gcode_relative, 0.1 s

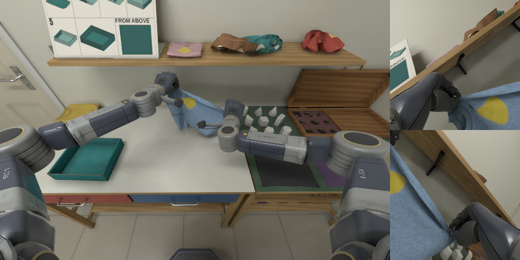R 660 -156 1007, 68 -19 -71, 68 -20 71, 0, tips 14 37 125, 21 51 126, 4 49 125, -13 47 122, -28 49 110. L 729 85 1087, 68 -20 -71, -68 20 -71, 0, tips 14 -43 125, 22 -53 126, 3 -51 126, -12 -47 122, -28 -49 109. Base. Head 0 46. Camera 116 0 1446, 69 0 -72, 0 -100 0

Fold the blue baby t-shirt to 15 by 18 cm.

T1 G91 G1 X0.0 Y0.0 Z0.0 A0.0 B0.0 C0.0 S0.4
